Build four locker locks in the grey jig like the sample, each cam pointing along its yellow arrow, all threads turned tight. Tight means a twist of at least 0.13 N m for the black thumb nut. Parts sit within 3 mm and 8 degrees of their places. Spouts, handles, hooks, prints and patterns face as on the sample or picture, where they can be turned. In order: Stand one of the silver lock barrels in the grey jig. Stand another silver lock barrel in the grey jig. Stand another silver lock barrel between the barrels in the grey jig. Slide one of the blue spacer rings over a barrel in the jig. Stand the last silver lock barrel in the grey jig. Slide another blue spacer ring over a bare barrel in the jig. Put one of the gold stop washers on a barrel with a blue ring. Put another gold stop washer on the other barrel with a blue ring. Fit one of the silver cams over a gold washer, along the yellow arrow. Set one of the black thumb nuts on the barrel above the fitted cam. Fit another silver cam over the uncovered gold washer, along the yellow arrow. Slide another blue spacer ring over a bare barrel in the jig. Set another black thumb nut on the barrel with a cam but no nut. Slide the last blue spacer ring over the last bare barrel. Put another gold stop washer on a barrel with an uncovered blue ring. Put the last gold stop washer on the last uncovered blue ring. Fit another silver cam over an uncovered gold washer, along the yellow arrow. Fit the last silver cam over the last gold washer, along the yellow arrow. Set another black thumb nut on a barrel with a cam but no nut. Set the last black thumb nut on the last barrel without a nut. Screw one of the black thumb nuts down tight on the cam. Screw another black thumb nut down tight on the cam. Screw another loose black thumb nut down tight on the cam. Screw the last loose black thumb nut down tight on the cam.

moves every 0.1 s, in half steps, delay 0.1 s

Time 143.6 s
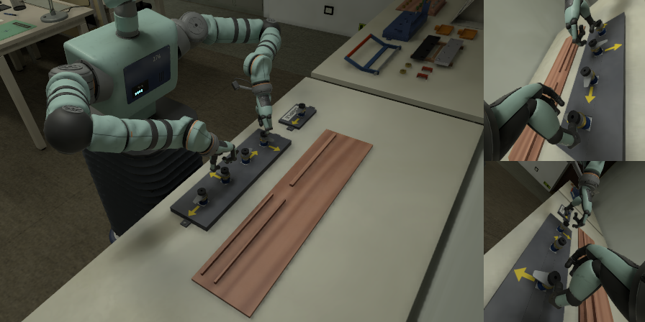C541 R476682456501600502579498561019t514517591i514562591m505537562e407605400 L507682500500600498472501596035t514491600i514426603m504460582e514639596

Lt500519503i504487502m499455523
Lt499511500i504495500m502466507
Li503498500m502483501
hold
hold
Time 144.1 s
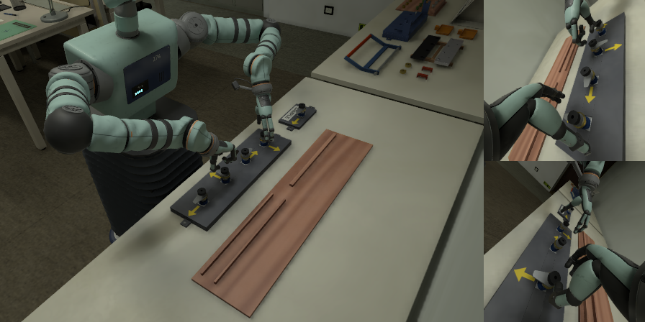C541 R476682456501600502579498561019t514517591i514562591m505537562e407605400 L507682500500600498472501596081t513510603i520411605m505410606e514639596

hold
Rt500498503i500503505m500500504
Rt500491510i501512511m499503518
Rt500481513i503521512m498521535
Rt502476510i505521508m499541537
Rt500481503i505515502m501549524
Rt499489500i504506500m502532509
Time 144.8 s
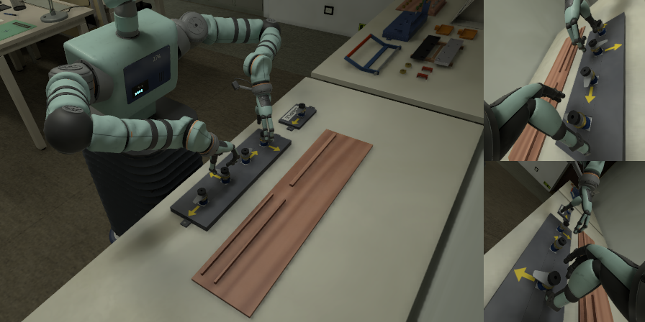C541 R476682456501600502579498561065t515496604i517586605m504563602e407605400 L507682500500600498472501596081t513510603i520412605m506410606e514639596

Ri502502500m501518501
hold
R498498501500496500500t499503501i500497501m500497500 Lt500493501i500503501m500503500
R498496501500484500500t499508501i500492500m500489499 L497496499500492500500t500488501i500508501m500508500
R498496501500468500500t500513501i500489500 L497494499500484500500t500485501i500512501m500511500
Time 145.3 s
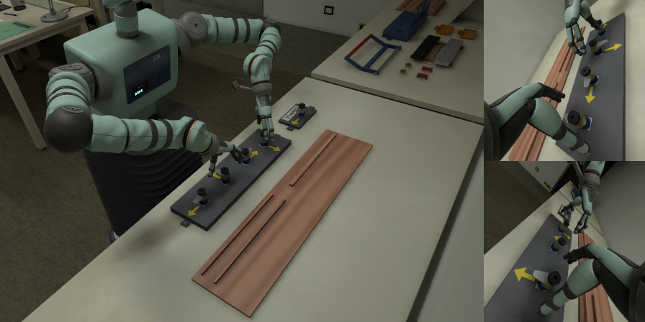C541 R476682456501600502577498564080t513491604i520586605m505586606e407605400 L507682500500600498471501596081t513507604i520413605m505412605e514639595

R497496499498442501500t500513500i500490499m500489499e502558492 L497492499500470500500t499488500m500511500
R496496500498416501500t500511500i500490500m500488501 L497494499502458499500t499488500m500511500
R496500500500400500500t500512500i500488500m500488501 L495500499502452499500t500494500i500505499m500512500
R497504502502396499500t500504500i500497500m500499500 L496506500500450500500t500492500i500508499m500512500
R498506504500394500500t500508500i500497500m500499499 L498508501500448500500i500509500m500505500
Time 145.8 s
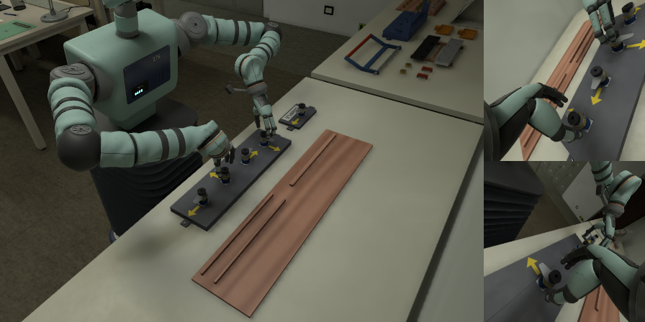C541 R476682456500600501517499598046t513509605i520568605m505567606e414621401 L506682499500600499440501580049t513490605i520427606m505430606e516643589

R498506504499394498500t500503500i500497500m500497500e578518547 L498508501500448500500t500499500i500501500
R497504502497398499500t500504500 L497504499500450500500t500495499i501500500m500503499
R498502501497406499500t500501500i500499500m500499500 L497502499503454501500t500499500i500503500m500503500
R498500501497430499500t500506499i500497499m500498499 L497502502503464501500t500499500i500502500m500502500
R497500499497456499500t500501500i500499500m500499500 L497500502500478500500t500495499i500505499m500503499
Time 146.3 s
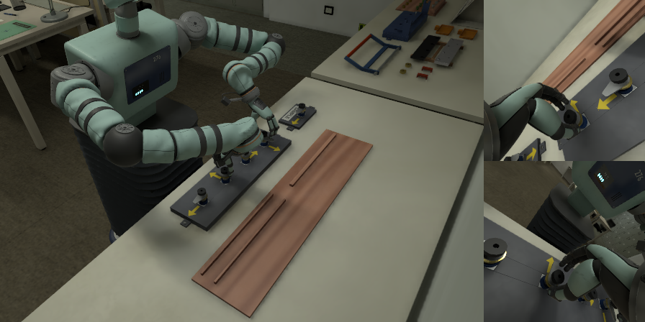C541 R476684456500600502431499572039t513514605i520565605m505566605e431624413 L506684499500600500411500545038t513485604i520433606m505436605e518646576

R497498499497478499500t500504500i500497500m500496500 L497498499500490500500t500501500i500501500m500501500
Rt500498500i501500500m500499500 Lt500501500i500502500m500499500
Lm500499500
Rt500498500i500501500 Lm500499500
hold
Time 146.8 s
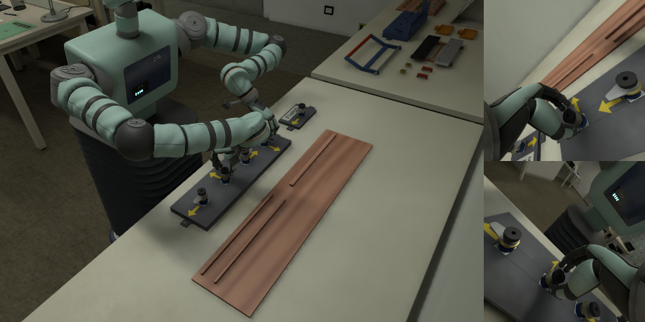C541 R476684456500600501421500562036t513515604i520564605m505563605e433624415 L506685499500600500408500538036t513485604i520436605m505436605e518646575

hold
Rt500505500i500496500m500496500 Lt500495500i500505500m500505500
R496498500
Rt500505500i500495500m500496500 Li500505500
Rt500504500i500496500m500496500 Lt500496500i500505500m500505500
R498498501t500504500i500496500m500496500 Lt500497500i500504500
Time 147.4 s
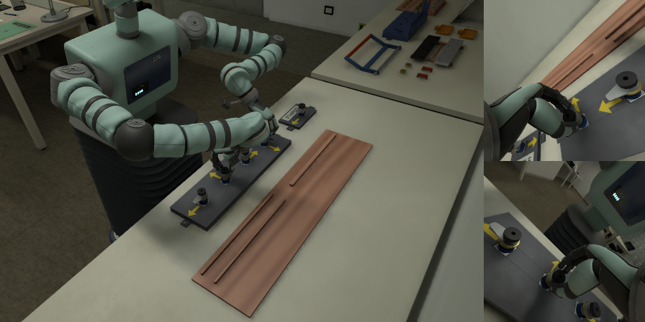C541 R476685456500600500421500562026t513520604i520559605m505559605e432624414 L506685499500600500408500538026t513480604i520442605m505441605e518646575

Rt501500500i501500500m501500500 Lt500497500
Rt500505499i500498500m500498500 Lt500497499i500503499
R497498499t500501500 Lt501492498i500505499m500504499
Rt500503500 Lt501488497i499507498m500506498
Rt500507498i499497499m500497499 Lt501490498i499505499m500505498
Rt501512497i499495499m500495498 Li499505499m500505498
Rm500495498 Lt500492498
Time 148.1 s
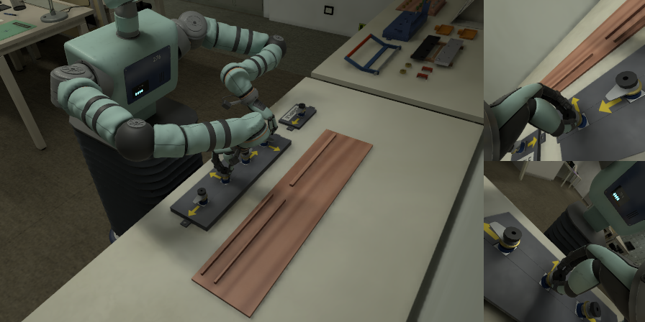C541 R476685456500600500421500562018t513525604i520556605m505556605e433624414 L506685499500600500408500538017t513475604i520447605m506445605e518646575

Rt501511497i500494499m500494498 Lt500493498i500504499m500504499
Rm500493498 L498498501t500495499i500502499m500503499
R498498501t500510497 Lt500497500m500502500
R498500501t500509498m500494499 Lt500498500i500501500m500501500
Rt500507498i499497499m500496499 L498500501t500498500
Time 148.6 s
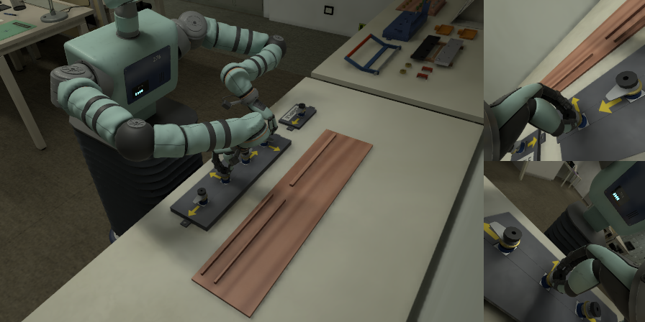C541 R476685456500600500421500562017t513525604i520554605m505555605e433624415 L506685499500600500408500538018t513476604i520447605m506445605e518646575

Rt500505499i499498499m500497499 Lt500499499
R497500499500512500500t500504499i499499500m500498499 L497500502500512500500i499500500m500501500
R497500499500534500500t500503500i500499500 L497500502500534500500t499500500
R497500499500562500500t500502500e464500470 L496500500500560500500
R496500500500588500500 L496500500500588500500t499497499i500502499
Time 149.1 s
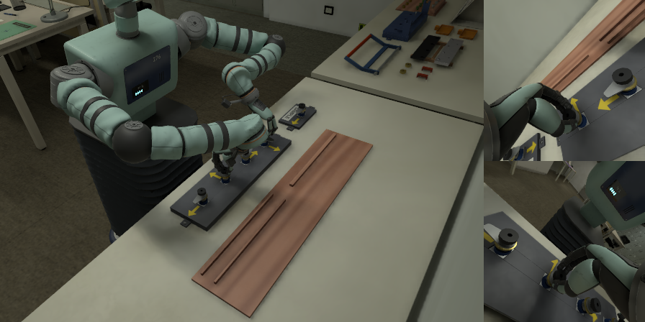C541 R476685456500600500434500575018t513524604i520555605m505556605e428624411 L506685499499600500416499554019t513477604i520446605m506445605e517646582

R496500500500604500500i500499500m500498500 L497498502500606500500t500496499i500503499m500502499
R496500500500608500500t501502499i500501500m500499500 L497498502500610500500t500497499
R496500498500610500500t501501499e430476460 L498498501497610499500t500496499
R497502499500610500500t501501500 L502498499496608500500t500493498i500504499m499503499
R497500499501600497500t501502500i500499500 L502496499497600502500t501491498m499504499
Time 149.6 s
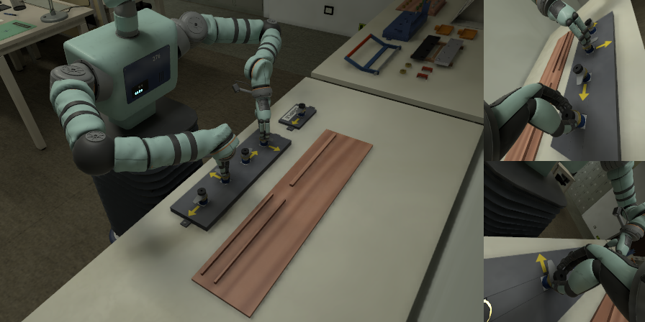C541 R476685456499600499526501596019t513524604i520556605m505556605e410618399 L506685500501600501499499600018t513476604i520447605m506445605e515637595

R497498499501584497500t501506499i499496499m500496499e487432501 L502496499498584501500i499504499
R497498502502574499500t501509498i499495499m500494499 L500496500500574500500m500504499
R495498503503572501500t501507498i499496499m500495499e492494498 L498496501500572500500t500493498
R495498503501576502500t500505499i500497500m499497499e483560487 L497498499500578500500t499495499i500503499m500503499
R498498501499584498500t500502499i500499500m499498499e491574489 L496498498500582500500t499497499m500502499
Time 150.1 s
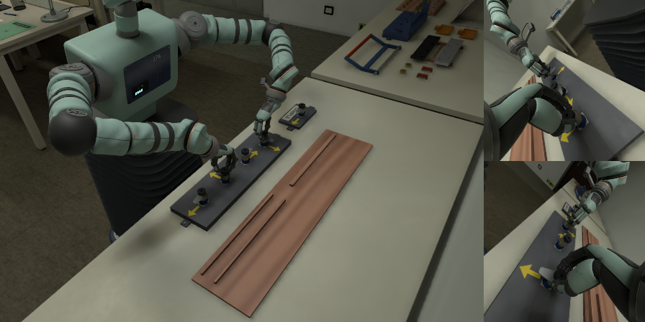C541 R475686457498600500586501551017t513525604i520554605m506555605e406613398 L506685500500600500570500572017t513475604i520447605m505445605e518639585

R500498500499594498500t500501500 L497496499500592500500i500502500
R498498501499604498500i500500499m500499500 L498498501499602498500m500501500
R499498503499608498500t501501500 L500498500499606498500t499495499m500502500
R499496503499608498500 L500496500501606497500
R498496501497590499500t500501500e581486552 L499498498501590497500t500498500i500501500m500501500
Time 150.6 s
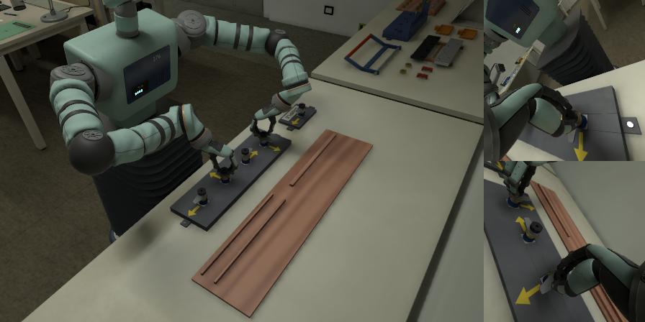C541 R476686457500600501592501460019t513524604i520555605m505556605e420621405 L507685500499600499599501486018t513476604i520447605m505445605e521638563

R498496501497566499500t499500500i500500501m500500499 L497498499501566497500t500501500i500499500m500500499
R498496501498538501500t500499500i500501501m500501500 L498496501501538497500t500502500m500499500
R498496501498514501500t500498500i500502501m500502500 L498498501t500502500i500498500m500498500
Rt500497500i500503500m500503500 L496498500502502499500t500503500i500497500m500497500
Rt500496500i500504500m500504500 Lt500504500i500496500m500496500
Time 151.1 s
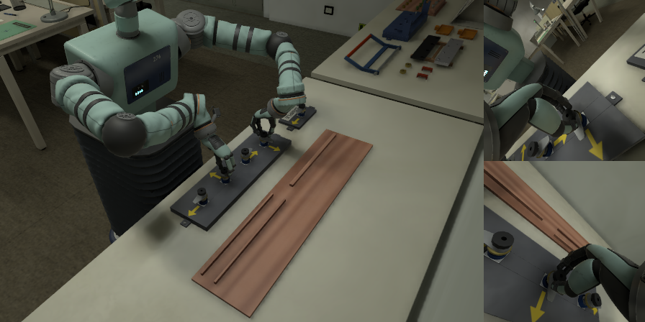C541 R476685457500600500567500426022t513522605i520557606m505557605e429617411 L507685499500600499584500447022t513478604i520445605m505444605e521636556

Rt500496500
Lt500501500i500496500
R498498501500498500500i500501500 L498498501500498500500t500501500m500499500
R498496501500480500500 L500496500500480500500
R497494502500456500500 L500492500500454500500m500499500
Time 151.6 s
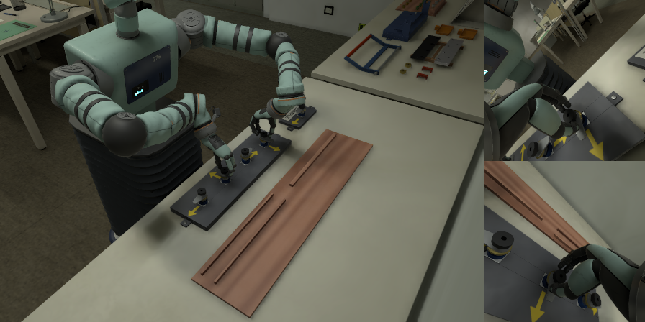C541 R476685457500600500569500428030t512518605i520560606m505561605e427618410 L507685499500600500586500449029t513482604i520440605m505440605e521636557

R496492500500428500500 L498492501502426499500
R496494500500404500500 L497492502500404500500
R496494498500394500500 L497494502499394498500
R496496498502392499500e424484465 L497496502500394500500
R497498499502398499500 L498498501498402501500
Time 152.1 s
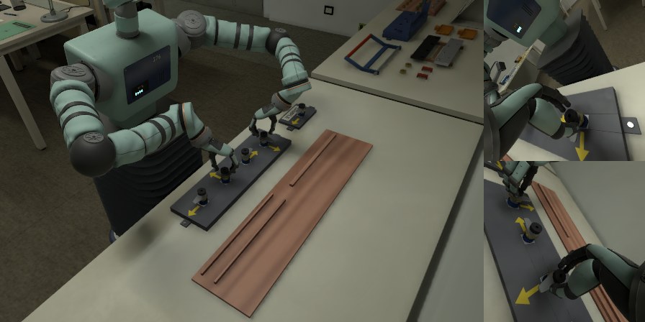C541 R475685456499600499600501500030t512518605i520560606m505561605e407620398 L506684499501600501596499527030t513482604i520439605m505439605e520638577

R497498499502408499500e484456496 L498498501498408501500e483504570
R499496498503414501500 L498498501498414501500
R502494496502418499500e509490504 L497498502498418501500
R503496498502422499500e510544501 L497496502499420498500
R500498500500412500500 L496496500500412500500
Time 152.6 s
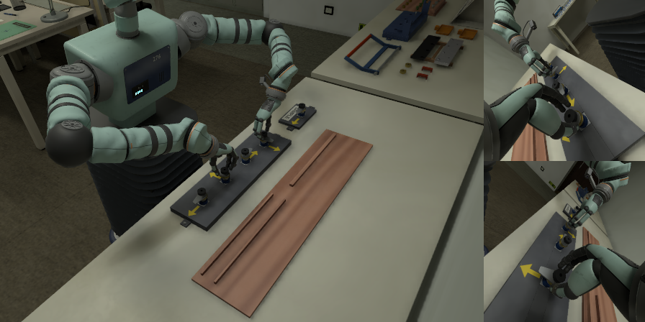C541 R475685456500600499567501575030t512518605i520560606m505561605e406617398 L506684500500600500543500590030t513482604i520439605m505439605e516636593

R498496501502398499500 L496498500500400500500
R499496503503392501500 L496500500500394500500
R499496503501392502500t500502500i500498500m500499500 L499498498500392500500i500502500m500501500
R499498503500392500500t500505500i500495500m500495500 L502498499499390498500t500496500i500506500m500505500
R498500501500392500500t500505500 L502498499499390498500
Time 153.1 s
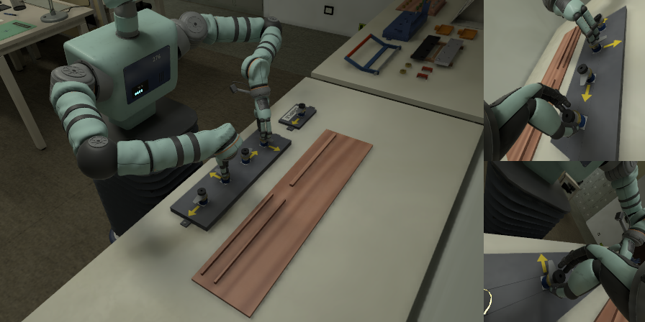C541 R476684456500600500476500597029t512519605i520560606m505561605e422627406 L506685500499600501450499587029t513482604i520440605m505440605e517640589

R500502500497406499500m500495500 L499500498499408498500m500504500
R500504500497430499500t500504499i499497499m500499499 L499502498501432497500t500501501m500501500
R498502501497476499500t501508498i499495499m500497499 L498500501502476496500t500497499i499503499m500502499e501516469
R496498500498524501500t501511497i499494498m500496498e489496490 L497498499502524499500t500491498i499505498m500505498
R495498499498564501500 L496498500501564502500t501486497i499507498m500507498
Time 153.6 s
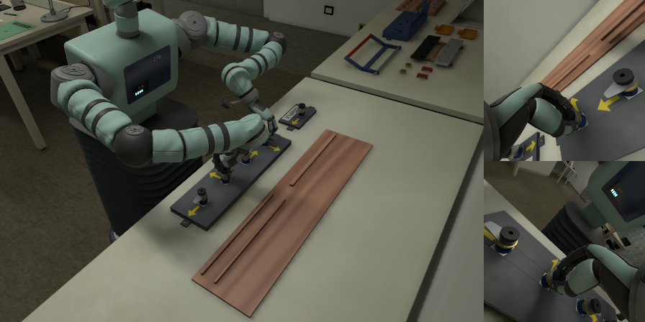C541 R476685456500600501428500569018t513524604i520555605m505556605e430627412 L506685499500600500412500547020t513478604i520446605m505444605e518645579

R496498500497592499500i499494498 L497496502500592500500t500489497
R496498500499606498500i499495499 L497498502499606498500i499506498
R495498499502610499500e424492454 L498498501499610498500t500492498i499506499
R496498498502610499500 L498498501500610500500t500493498i499505499m500505498
R497500499500610500500t502508498 L503496501498608501500t500494499m500504499
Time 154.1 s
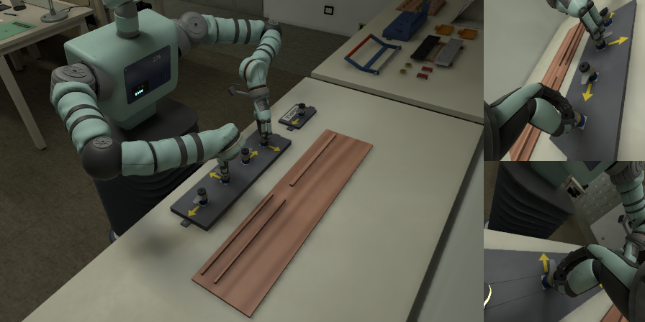C541 R476685456500600499510501600017t512525604i520554605m505556604e411624400 L506686500501600501483499599017t513476604i520447605m505445605e515636595

R497500499500602500500t502507498i500496499m500497499 L503496501498600501500t500496499i500503499m500503499
R496498500501592497500 L502496499498590501500t500497500i500502500m500502500
R495500503502586499500t501506499m500497500 L501496497498586501500t500498500i500501500m500501500
R494500506503586501500e488534495 L499496498500588500500t500499500
R497498502500592500500i499496499e495568499 L500498500500592500500t500500499i500501500m500500499
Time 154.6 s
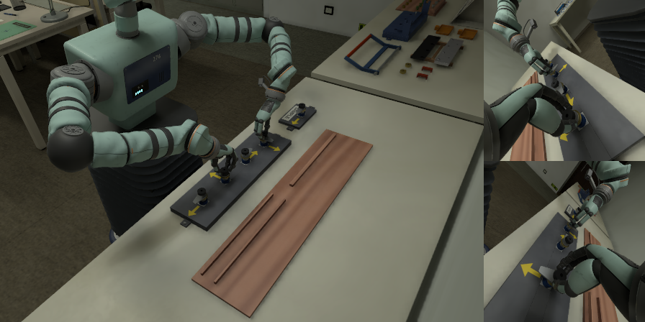C541 R475686456499600500584501554017t512525604i521554605m505556604e404619397 L506685500500600500567500574018t513477604i520447605m505445605e518637586

R498498501499602498500t502505498i499497499m500498499 L499498498500600500500
R499500503498608497500t502503499i499498499m500499499 L498498501502606499500
R499498503498610497500t502502500 L500498500501608497500t500498500m500501500
R499498503499608498500t501503500m500498500 L500496500501606497500t500496500i500502499m500502500
R499498503499590498500t500502500i500499500m500499500e581488548 L500496500501590497500t500498500i500501500m500501500
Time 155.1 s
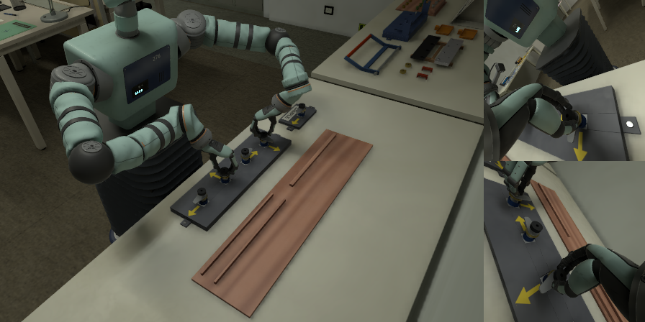C541 R475686456499600501591501460019t513524604i520555605m505556604e418627404 L507686499499600499599500486019t514478604i520447606m505445605e521637563

R499496503497566499500t500501499i500501500m500501500 L499498498501566497500t500501500i500499500m500499500
R499496503497538499500t500500499m500502500 L498498501501538497500t500502500m500498500
Rt500499499i500502500m500502500 L498498501502514499500t499503500i500498500m500497500
Rt500498500i500503500m500503500 Lt499503500i500497500m500497500
R497496499500502500500t500497500i500503500m500503500 Lt500503500i500497500m500497500
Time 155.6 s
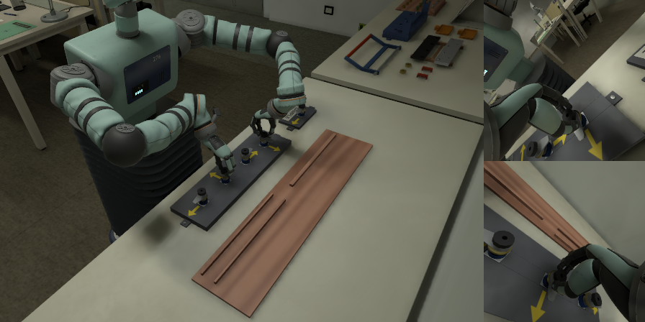C541 R476686457500600500567500426021t512523603i520557605m505558604e427624410 L507686499499600500584500446023t514480604i520445606m505443605e521635556

Rt500497500i500503500m500502500 Lt500501500
R498498501t500496500 L498496501i500495500m500498500
Rt501497501m500500501 Lt499500500
Lt499501500
hold
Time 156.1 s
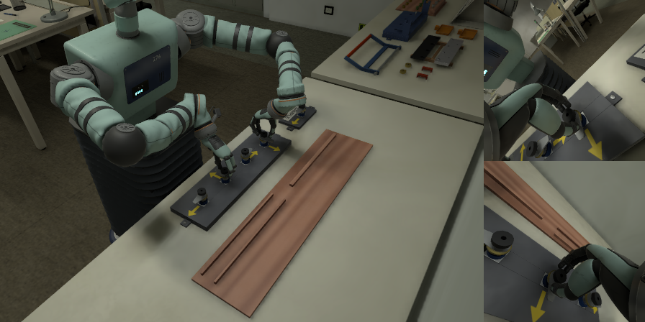C541 R476686457500600500566500425029t512519604i520560605m505560605e427623410 L507686499500600500585500447029t513481604i520439606m505440605e521635556

R499498503i500501500 Lm500499500
Rm500501500
hold
hold
R497494499500476500500 L498494501499478498500
R497490499500450500500 L497492502499450498500
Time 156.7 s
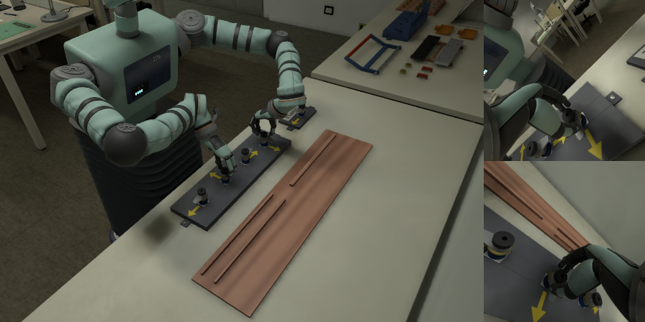C541 R476686457500600500568500427030t513518605i520561605m505561605e426625409 L507685499500600500586500449031t513482604i520439606m505439605e521635557

R496490500500424500500 L497492502500424500500
R496494500502402499500 L497494502500404500500
R496496498502394499500 L497496502500394500500
R496496498500392500500e431482469 L497496499498392501500
R497496499502394499500 L498496501498396501500
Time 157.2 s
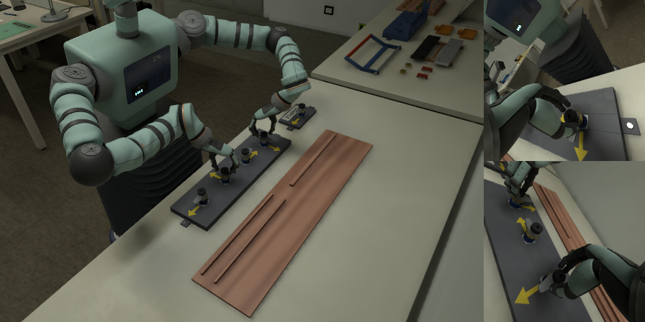C541 R475685456499600499600501502030t513518605i520561605m505561605e406626398 L506684499501600501596499529031t513482604i520439606m505439605e520637577

R500496500502398499500 L497498502498400501500
R501496497502404499500 L497498502498402501500
R501496497503406501500 L498498501498404501500
R502496499503404501500 L497498499500402500500
R501496502502396499500 L494498501500398500500
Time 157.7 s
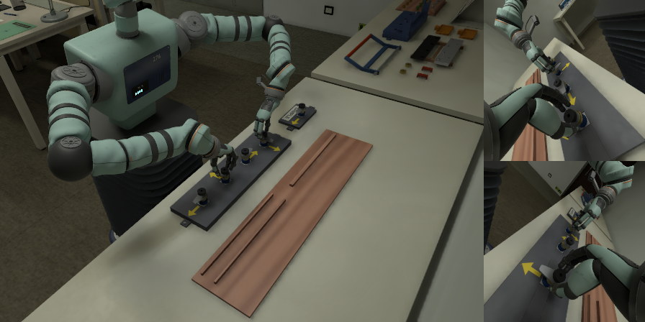C541 R475685456499600499557502582030t513518605i520561605m505561605e406624398 L506685500500600501532499595031t513482604i520439606m505439605e516632594

R498496501502392499500 L496496500499396498500
R498496501503390501500 L497496499499392498500
R499498503500390500500t500505500i500496500m500495500 L499498498497390499500t500496500i500506499m500504500
R501500502500392500500 L502500499497390499500
R500502500498404501500i500496500m500495500 L502500499499402498500t500496500i500505500m500504500
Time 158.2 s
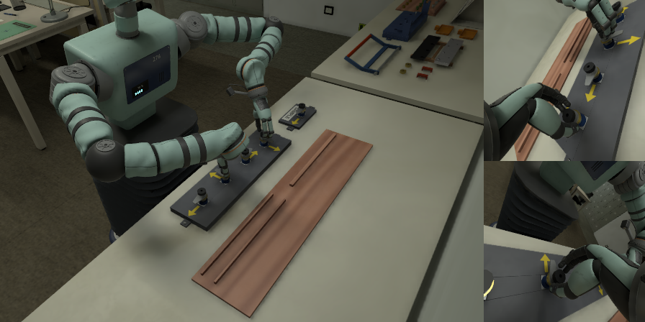C541 R476685456500600501460500591026t513520605i520559605m505559605e425630408 L506685500499600500436499577027t513481604i520441605m505441605e518639586

R498502501497426499500i499500500m500499499 L499500498501426497500t500499500i499500500m500500501
Rt500505499i499498500m500497499 L497500499t500495499i499502500m500502500
R497500499497514499500t501510497i499496499m500495498 L496500500502514499500t501490498i499505499m500504499
R496498500498556501500t501513496i500494499m500494498e468500472 L496498500502556499500t500501500i500499500m500501500
R496498500500588500500t501511497 L498498501502588499500t500498499i500502499m500502499
